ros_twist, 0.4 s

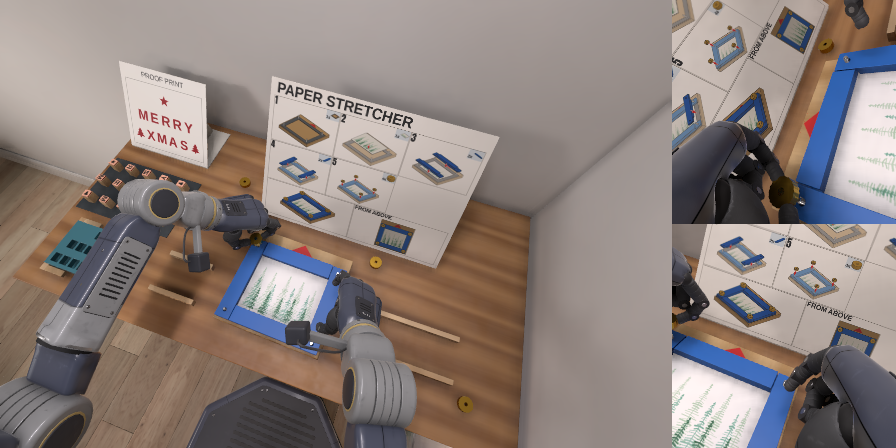R 401 -65 886, 2 40 -92, 100 -1 2, 47, tips 14 4 123, 15 89 124, 6 43 74, -10 40 66, -22 39 59. L 482 123 857, 0 -1 -100, -71 70 -1, 11, tips 17 -28 106, 18 -64 108, 6 -45 63, -10 -43 56, -22 -42 51. Base. Camera 261 -104 1470, 45 12 -88, 33 -94 4

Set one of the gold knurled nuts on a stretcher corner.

right_twist: {linear: {x: 0.005, y: 0.014, z: -0.044}, angular: {x: 0.04, y: 0.03, z: -0.01}}
right_gripper: {position: 0.047}
right_thumb: {thumb_x: 0.000, thumb_y: 0.000, thumb_z: 0.000}
right_index: {index_x: 0.000, index_y: 0.000, index_z: 0.000}
right_middle: {middle_x: 0.000, middle_y: 0.000, middle_z: 0.000}
right_ring: {ring_x: 0.000, ring_y: 0.000, ring_z: 0.000}
right_little: {little_x: 0.000, little_y: 0.000, little_z: 0.000}
left_twist: {linear: {x: 0.000, y: 0.000, z: 0.000}, angular: {x: 0.00, y: 0.00, z: 0.00}}
left_gripper: {position: 0.000}
left_thumb: {thumb_x: 0.000, thumb_y: 0.000, thumb_z: 0.000}
left_index: {index_x: 0.000, index_y: 0.000, index_z: 0.000}
left_middle: {middle_x: 0.000, middle_y: 0.000, middle_z: 0.000}
left_ring: {ring_x: 0.000, ring_y: 0.000, ring_z: 0.000}
left_little: {little_x: 0.000, little_y: 0.000, little_z: 0.000}
cmd_vel: {linear: {x: 0.000, y: 0.000}, angular: {z: 0.000}}
